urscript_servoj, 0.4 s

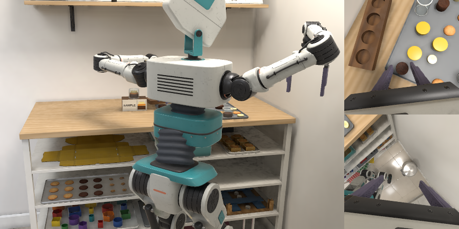R joints 2 120 19 108 125 -98 25, 340 -399 234, 0 0 -100, 0 -100 0, 128. L joints 123 83 -122 107 -89 69 10, 473 426 53, 33 -9 -94, -24 -97 0, 61. Torso joints 315. Base. Camera -1274 -777 560, 81 53 -27, 55 -84 1
servoj([0.0272, 2.0860, 0.3294, 1.8764, 2.1751, -1.7158, 0.4318]) # right
rq_move(0) # right
servoj([2.1391, 1.4401, -2.1359, 1.8607, -1.5559, 1.2084, 0.1661]) # left
rq_move(134) # left
set_torso([0.315])
set_base([0.000, 0.000, 0.0000])

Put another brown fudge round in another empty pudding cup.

servoj([2.1033, 1.4521, -2.1487, 1.8713, -1.5795, 1.1565, 0.1693]) # left
